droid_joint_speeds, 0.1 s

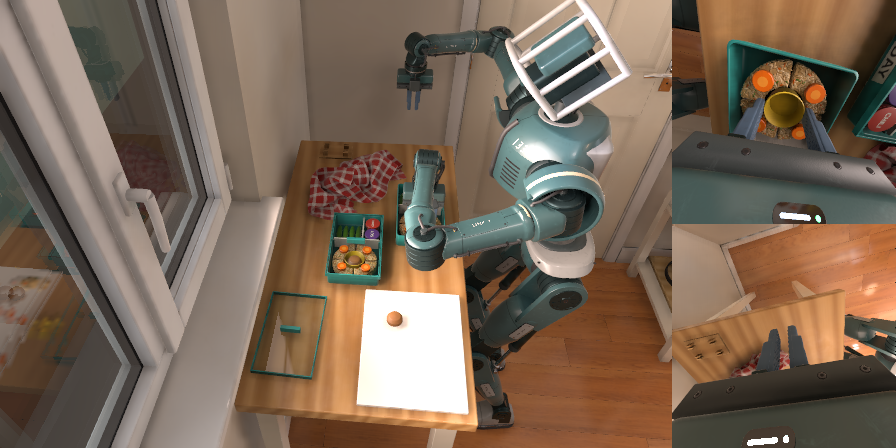R joints 120 84 -108 115 -82 100 -58, 359 -401 154, -1 0 -100, -100 1 1, 13. L joints 82 21 -90 117 -98 91 6, 332 23 41, 0 0 -100, 100 -1 0, 54. Torso joints 413. Base. Camera 438 1136 1099, 9 -71 -70, -100 -10 -3

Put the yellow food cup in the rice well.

[0.00, 0.00, 0.00, -0.01, 0.00, 0.00, 0.00, 0.89, -0.01, -0.01, -0.01, -0.01, -0.01, -0.01, 0.00, 0.54, -0.001, 0.000, 0.000, 0.00]
